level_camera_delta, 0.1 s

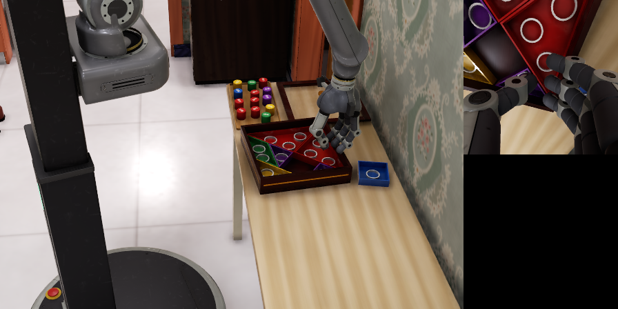R 270 1038 1440, -8 100 -3, 92 9 39, 8, tips 0 -17 176, 30 15 178, 0 15 178, -30 15 178. Base. Camera 1814, 0 60 80, 100 0 0

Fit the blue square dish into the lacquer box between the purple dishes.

R536500502501465498499t500500500i500500500m500500500r500500499
